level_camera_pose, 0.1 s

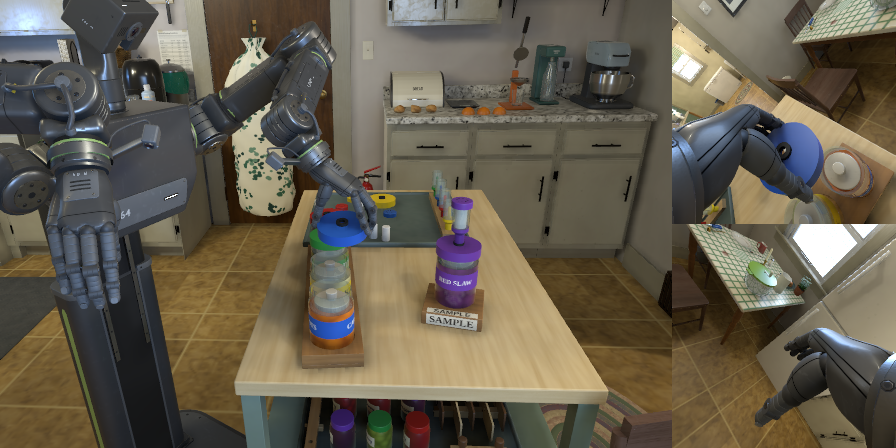R -258 262 485, 0 100 0, 33 0 -95, 81, tips 13 -10 103, 18 89 104, 3 90 105, -11 90 102, -24 88 86. L 3 342 791, 1 100 0, -95 1 31, 81, tips 12 11 103, 18 -87 105, 3 -87 105, -11 -83 102, -23 -81 89. Base. Camera 1447, -1 39 92, 100 2 0
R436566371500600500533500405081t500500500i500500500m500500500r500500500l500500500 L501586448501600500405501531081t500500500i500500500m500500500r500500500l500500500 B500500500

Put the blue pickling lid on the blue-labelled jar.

L495601443500600500402500518070t500486503i500503501m500505500r501502500
